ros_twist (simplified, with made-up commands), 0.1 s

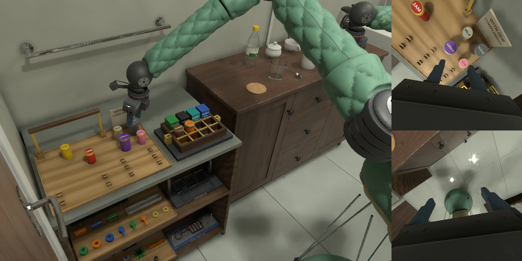R 631 -115 1018, 0 0 -100, 0 -100 0, 110. L 623 757 891, 12 18 -98, 82 -58 0, 54. Base. Camera -303 789 1609, 73 -22 -65, -26 -96 3

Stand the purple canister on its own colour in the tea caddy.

right_twist: {linear: {x: 0.000, y: 0.005, z: 0.001}, angular: {x: 0.00, y: 0.00, z: 0.00}}
right_gripper: {position: 0.110}
left_twist: {linear: {x: -0.002, y: 0.094, z: -0.126}, angular: {x: 0.00, y: 0.00, z: 0.00}}
left_gripper: {position: 0.054}
cmd_vel: {linear: {x: 0.000, y: 0.000}, angular: {z: 0.00}}
